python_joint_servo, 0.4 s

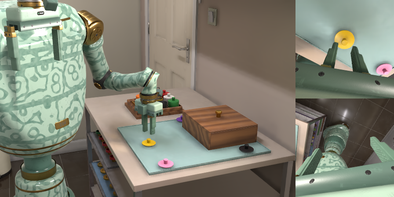R joints 129 53 -89 117 -106 133 -160, 344 -226 480, 0 0 -100, 0 -100 0, 110. L joints -20 32 10 132 84 -133 -36, 245 355 74, 1 -1 -100, 98 -18 1, 30. Torso joints 395. Base. Camera 1042 -780 670, -55 77 -32, 82 57 -1
right.servo_j([2.257, 0.919, -1.553, 2.037, -1.858, 2.328, -2.801])
right.gripper.move(0.110)
left.servo_j([-0.354, 0.567, 0.179, 2.303, 1.474, -2.319, -0.637])
left.gripper.move(0.030)
torso.move(0.395)
base.move(0.000, 0.000, 0.000)

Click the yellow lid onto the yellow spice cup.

left.servo_j([-0.357, 0.516, 0.169, 2.254, 1.373, -2.252, -0.734])
